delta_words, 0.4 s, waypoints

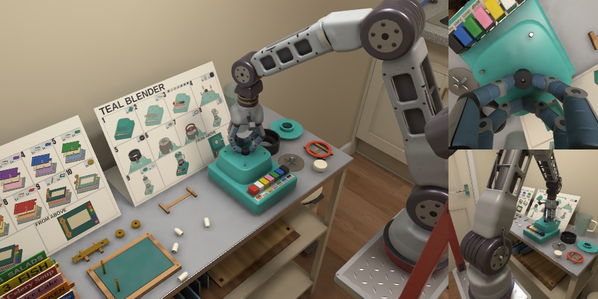R 80 808 1012, -1 100 -2, -99 -1 -14, 20, tips 19 -18 146, 18 18 146, -18 4 141, -18 -6 141. Base. Camera 924, 2 63 77, 100 -2 0

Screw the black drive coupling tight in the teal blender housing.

R right 9 near 1 cw 27 close 15t500518493i500474489m500489496r500511496 B500500500
